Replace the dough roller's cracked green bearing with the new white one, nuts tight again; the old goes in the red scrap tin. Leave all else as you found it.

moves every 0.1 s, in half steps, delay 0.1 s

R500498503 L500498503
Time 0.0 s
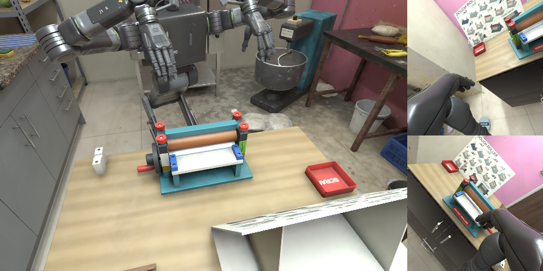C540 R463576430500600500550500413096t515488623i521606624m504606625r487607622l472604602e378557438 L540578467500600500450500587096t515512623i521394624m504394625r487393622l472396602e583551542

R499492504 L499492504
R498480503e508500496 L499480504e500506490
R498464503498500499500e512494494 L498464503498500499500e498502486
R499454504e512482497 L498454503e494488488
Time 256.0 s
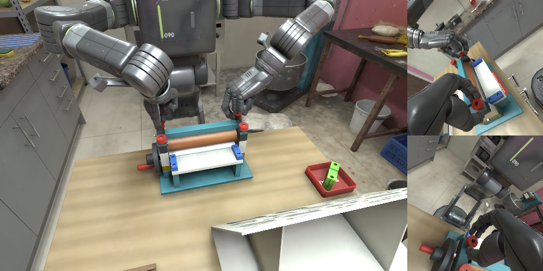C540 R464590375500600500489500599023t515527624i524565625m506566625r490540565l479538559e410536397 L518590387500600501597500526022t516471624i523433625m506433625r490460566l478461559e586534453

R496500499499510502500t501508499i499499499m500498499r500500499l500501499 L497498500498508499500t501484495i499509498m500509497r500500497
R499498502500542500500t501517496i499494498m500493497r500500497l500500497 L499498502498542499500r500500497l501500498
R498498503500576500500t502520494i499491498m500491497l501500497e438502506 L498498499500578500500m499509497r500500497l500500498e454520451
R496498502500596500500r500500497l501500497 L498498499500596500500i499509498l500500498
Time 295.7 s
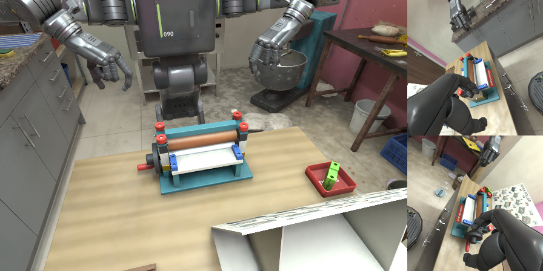C540 R434569390500600500600500496049t515515624i524579625m506579625r490540566l478539559e347530432 L539569413500600500589500546049t515485624i524421625m506421625r490460566l479461560e601531487

done
